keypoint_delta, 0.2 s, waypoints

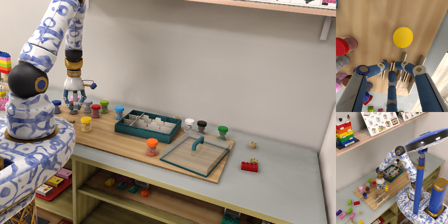R -373 525 1299, 1 100 1, -65 1 -76, 16, tips 0 -16 147, 14 8 146, -14 8 147. Base. Camera 625, 3 36 93, 100 -10 0

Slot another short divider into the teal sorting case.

R449503492492501507501500490t500500500i501501501m500500500 B500500500
